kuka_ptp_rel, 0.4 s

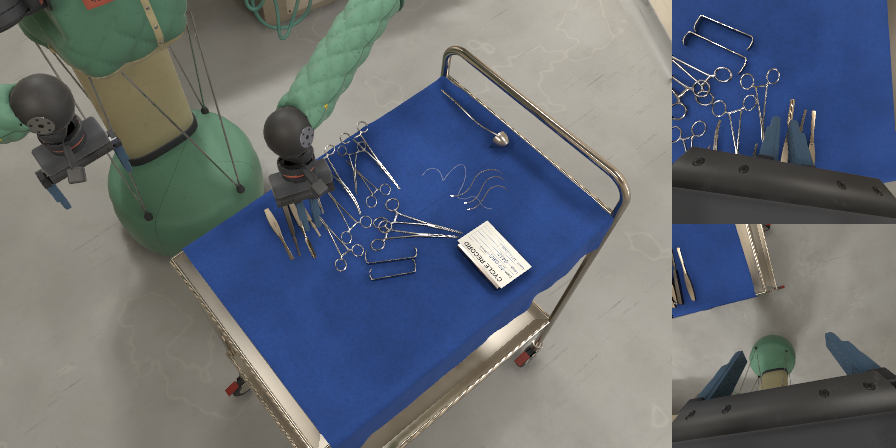R joints 112 60 -93 120 107 -98 61, 637 -281 1096, 0 0 -100, 0 -100 0, 110. L joints 98 30 -99 98 80 -71 52, 854 9 928, 32 -11 -94, -34 -94 0, 12. Torso joints 568. Camera 1429 -301 2029, -42 27 -86, 61 79 -5

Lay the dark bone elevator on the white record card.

R: PTP_REL {A1 -0.01, A2 -0.07, A3 0.00, A4 -0.02, A5 -0.01, A6 -0.01, A7 0.05}
L: PTP_REL {A1 -0.17, A2 -1.08, A3 0.47, A4 2.82, A5 -0.92, A6 -0.82, A7 2.90}
